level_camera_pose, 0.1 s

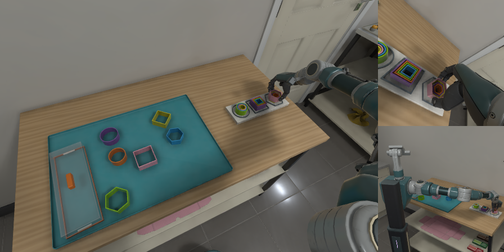R 419 621 655, 0 100 0, -41 0 91, 48, tips 16 14 124, 24 77 125, 6 77 126, -10 42 56, -22 42 51. Base. Camera 1493, 2 80 60, 100 -3 0
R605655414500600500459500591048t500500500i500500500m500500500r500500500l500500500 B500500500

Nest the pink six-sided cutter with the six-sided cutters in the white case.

R605657414500600500459500591033t501513498i499494499m500494499
